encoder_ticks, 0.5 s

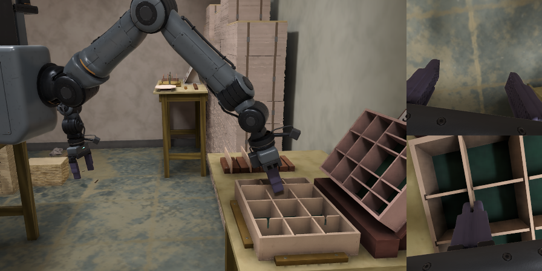R joints 14 132 -95 93 -3 20 -24, 38 -835 906, 10 -32 -94, -95 -30 0, 3. L joints 84 15 -108 103 -63 -10 -94, 390 -5 747, 1 -14 -99, -100 -1 -1, 94. Torso joints 325. Base. Camera -871 -855 1291, 94 23 -26, 24 -97 -1
2206,3549,968,3108,2013,2271,1773,3,3001,2219,817,3216,1326,1932,979,94,325,0,0,2048

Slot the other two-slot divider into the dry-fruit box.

2211,3530,960,3103,2020,2258,1767,0,3001,2220,817,3217,1325,1932,979,94,325,0,0,2048
